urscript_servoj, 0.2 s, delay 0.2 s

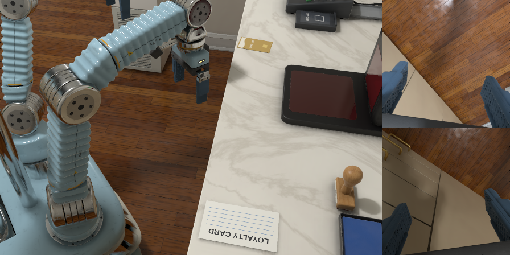R joints -76 18 -73 74 -3 102 3, 425 -203 839, 0 0 -100, 0 100 0, 94. L joints -24 11 0 63 -20 113 18, 425 203 879, 0 0 -100, 0 100 0, 94. Torso joints 183. Camera -32 -896 1501, 40 60 -70, 84 -55 0
servoj([-1.3338, 0.3077, -1.2776, 1.2934, -0.0562, 1.7791, 0.0550]) # right
rq_move(0) # right
servoj([-0.4199, 0.2001, 0.0087, 1.0914, -0.3487, 1.9768, 0.3098]) # left
rq_move(0) # left
set_torso([0.183])

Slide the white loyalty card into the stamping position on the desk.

servoj([-1.4305, 0.2522, -1.3217, 1.3051, -0.1157, 1.7741, 0.1293]) # right
rq_move(16) # right
servoj([-0.4203, 0.1983, 0.0089, 1.0953, -0.3480, 1.9758, 0.3113]) # left
